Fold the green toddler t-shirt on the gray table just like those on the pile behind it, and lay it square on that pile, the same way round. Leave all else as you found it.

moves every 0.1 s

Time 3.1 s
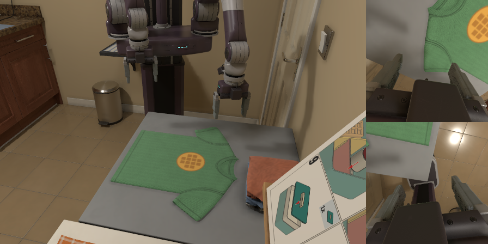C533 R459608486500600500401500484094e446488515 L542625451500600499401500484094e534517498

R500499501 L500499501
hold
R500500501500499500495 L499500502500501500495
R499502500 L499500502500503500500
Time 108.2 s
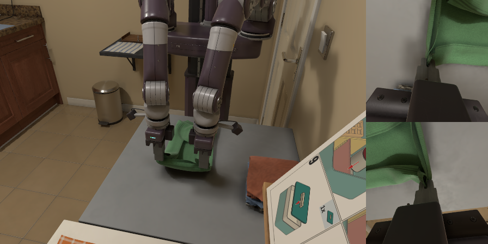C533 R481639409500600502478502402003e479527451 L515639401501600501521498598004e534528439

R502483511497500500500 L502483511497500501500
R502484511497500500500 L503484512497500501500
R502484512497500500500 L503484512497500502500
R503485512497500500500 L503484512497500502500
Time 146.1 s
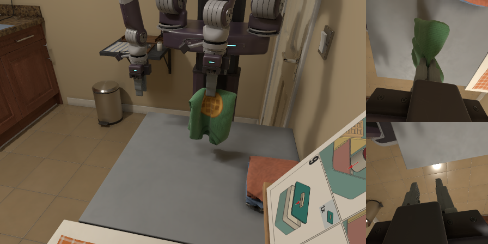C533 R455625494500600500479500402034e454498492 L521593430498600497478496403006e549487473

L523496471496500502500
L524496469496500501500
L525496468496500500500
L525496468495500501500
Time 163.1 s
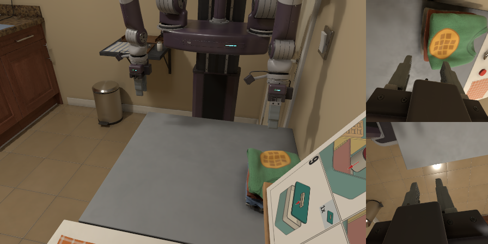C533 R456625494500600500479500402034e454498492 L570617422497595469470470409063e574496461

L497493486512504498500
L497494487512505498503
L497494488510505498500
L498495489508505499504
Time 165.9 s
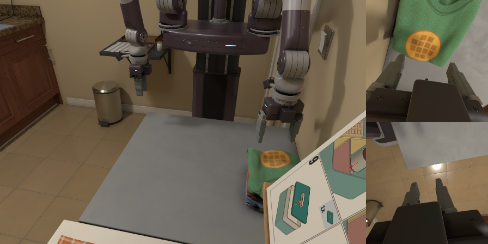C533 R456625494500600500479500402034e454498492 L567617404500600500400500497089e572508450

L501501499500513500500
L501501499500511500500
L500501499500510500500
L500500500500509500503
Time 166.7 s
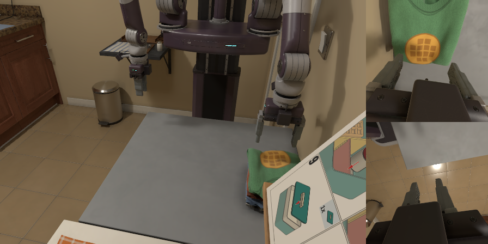C533 R456625494500600500479500402034e454498492 L567619403500600500402500521092e572509449

hold
hold
hold
L501501501
L501502501
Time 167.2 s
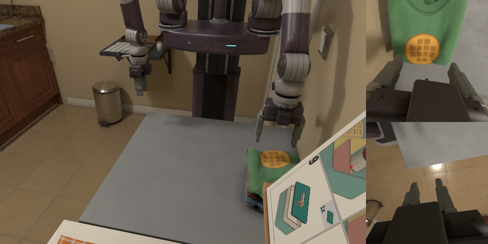C533 R456625494500600500479500402034e454498492 L567619403500600501402500522092e572510449

L500505502
L500507502
L500509502
L500510502
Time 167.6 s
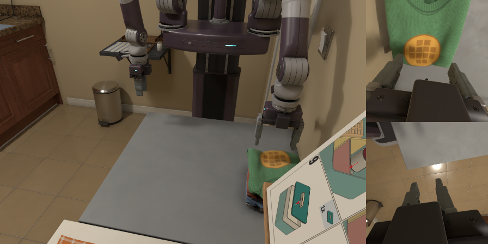C533 R456625494500600500479500402034e454498492 L567621403500600501402500522092e572512448

L499511503
L499512503
L500512502
L500511502
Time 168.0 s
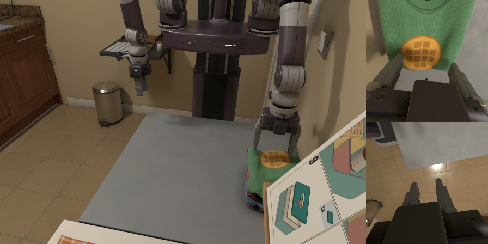C533 R456625494500600500479500402034e454498492 L567627404500600501402500522092e571516447

L500510502
L500509502
L500507502
L501507502
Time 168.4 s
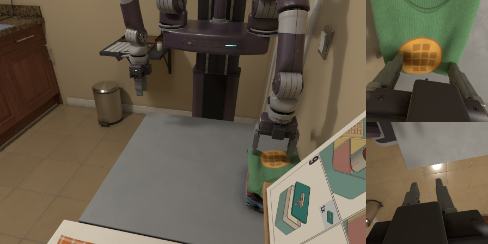C533 R456625494500600500479500402034e454498492 L567632404500600501402500522092e571519446

L501507501
L500506501
L500506501
L500506502
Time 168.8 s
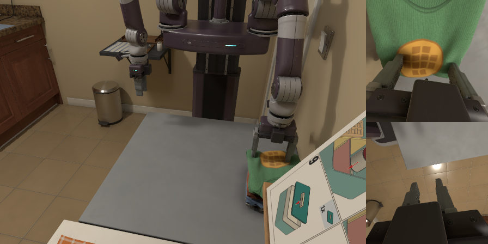C533 R456625494500600500479500402034e454498492 L567635405500600501402500522092e571521446

L501506502
L501505501
L501504501
L500504501
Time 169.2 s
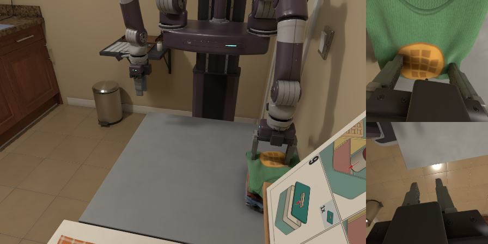C533 R456625494500600500479500402034e454498492 L567637405500600501402500522092e571523445

hold
L500501501
hold
hold
L501500501
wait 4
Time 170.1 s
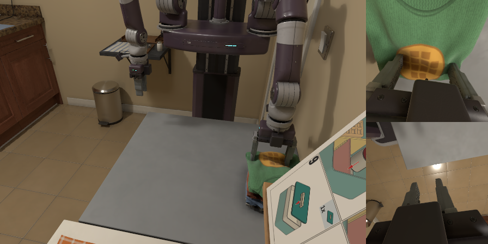C533 R456625494500600500479500402034e454498492 L567638405500600501402500522092e571524445

L501500501499501500500
L502500501499502500500
L502500501500502500500
L502500502500502500500
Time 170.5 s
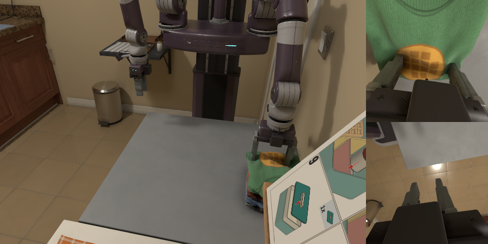C533 R455625494500600500479500402034e454498492 L567638405500600500403500524092e571524445

L502499502500502500500
L502499501500502500500
L502500501500502500500
L502500501500502500500
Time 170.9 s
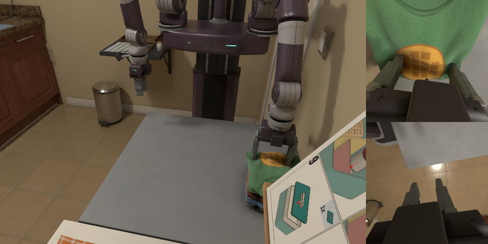C533 R455625494500600500479500402034e454498492 L568638405500600500404500527092e572524445

hold
L501499501500501500500
L501498501
L501497501
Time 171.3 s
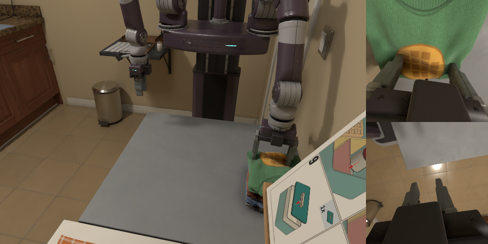C533 R455625494500600500479500402034e454498492 L568638405500600500404500529092e572523445

L501495501
L501493501
L501492501
L500491501
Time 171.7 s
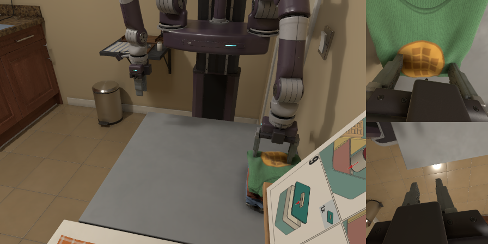C533 R456625494500600500479500402034e454498492 L568635405500600500404500529092e572521446

L500490501
L500489501
L500488501
L500489501
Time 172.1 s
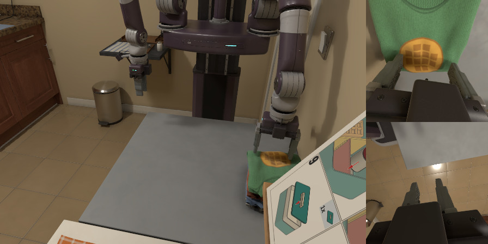C533 R456625494500600500479500402034e454498492 L568631405500600500404500529092e572518447

L500488501
L501487501
L500485500
L500484500
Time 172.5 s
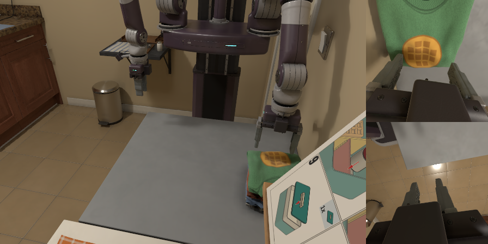C533 R456625494500600500479500402034e454498492 L568625405500600500404500529092e572514448

L500483501
L500483501
L500483501
L499484501
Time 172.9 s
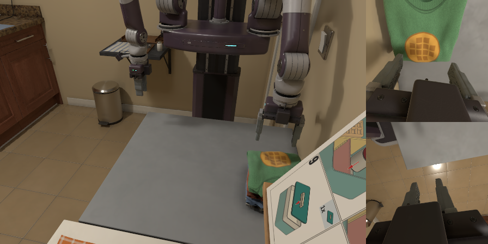C533 R456625494500600500479500402034e454498492 L568618405500600500404500529092e572509450

L499486500
L500488500
L500491501
L500494501
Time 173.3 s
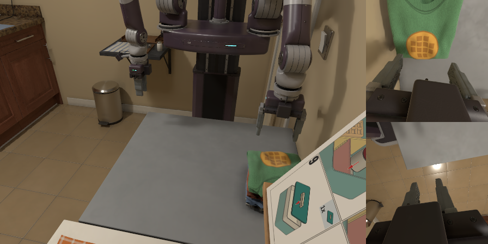C533 R456625494500600500479500402034e454498492 L568614405500600500404500529092e572505452

hold
L501498501
L501499501
hold
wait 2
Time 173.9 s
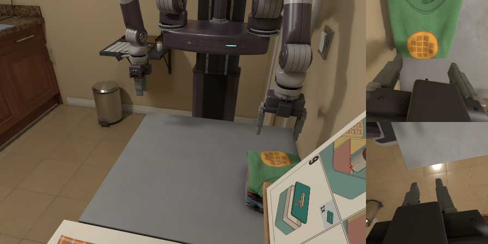C533 R456625494500600500479500402034e454498492 L568614405500600500404500529092e572505452

R500499501500500500510 L500499503
R500499501500500500520 L499498505
R500498501 L497497508
R500497501500500500510 L496495511
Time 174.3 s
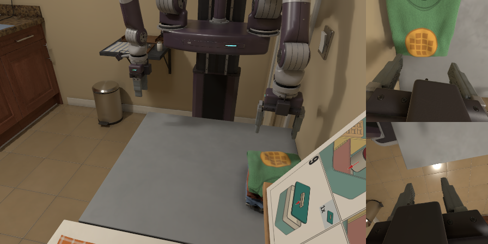C533 R455624494500600500478500402065e454497493 L567613407500600500404500528092e572504453

R500497501 L495494514500499500500
R501497501499500500510 L494494517
R501496501 L493493519500499500500
R500496501500500500510 L492493521e494486508
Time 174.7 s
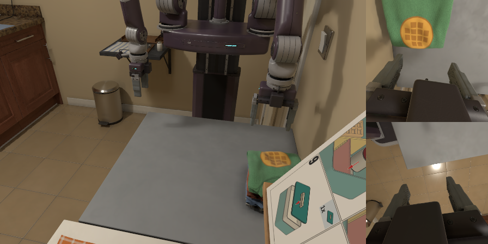C533 R456623495500600500479500402085e455496493 L564611414500600500404500527092e570499456

R500497501 L491492522500499500500e494486509
R500498500500500500509 L491492524e493486511
R500498501 L491492525501499500500e494487513
L490491526501499500500e494486513
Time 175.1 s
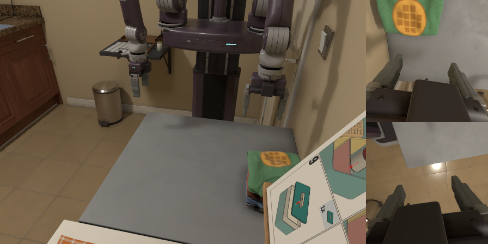C533 R455622494500600500479500402094e455495493 L560607424500600500403500526092e568493461

Re502499503 L490491526500499500500e493487514
R501499500 L490491526500499500500e494487514
R501499501 L491491525e494489514
L491491524501499501500e494489513
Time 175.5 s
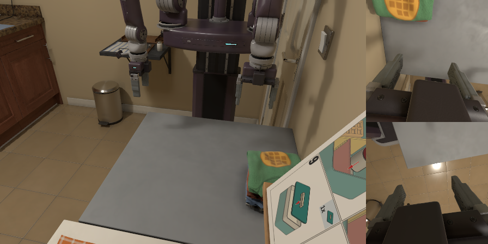C533 R455622495500600500479500402094e455495494 L556604435500600500403500524092e565487468

L491492523e495490513
L492493521500499500500e495491513
L493494520e495493512
L494494518501499500500e496493510
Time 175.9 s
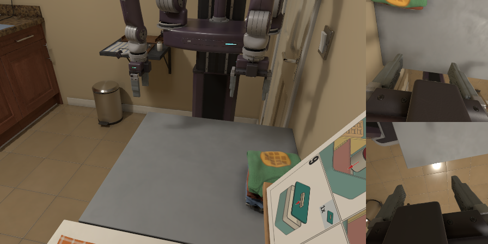C533 R455622495500600500479500402094e455495494 L552601443500600500403500523092e563483473

L495494515501499500500e497495508
L496495512e498496507
L497497509e498497505
L499498506e499499502
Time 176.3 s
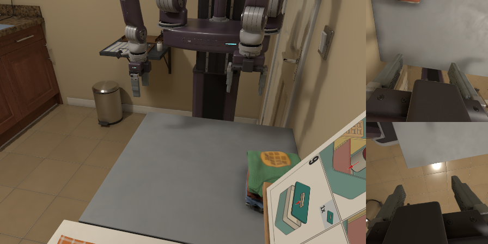C533 R455622494500600500479500402094e455495494 L550600448500600500402500522092e562480477

Le500500501
hold
hold
L500499501
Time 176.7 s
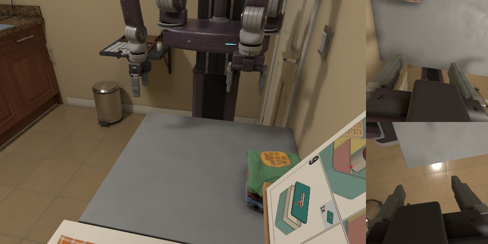C533 R455622494500600500479500402094e455495494 L550600448500600500402500522092e562480477

hold
hold
hold
hold
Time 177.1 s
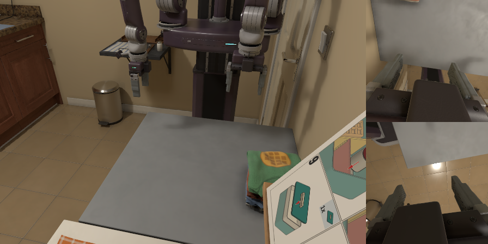C533 R455622494500600500479500402094e455495494 L550600448500600500402500522092e562480477

hold
hold
hold
hold
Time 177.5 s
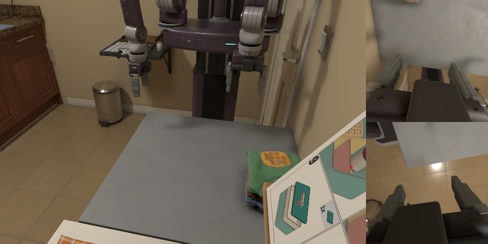C533 R455622494500600500479500402094e455495494 L550600448500600500402500522092e562480477

done
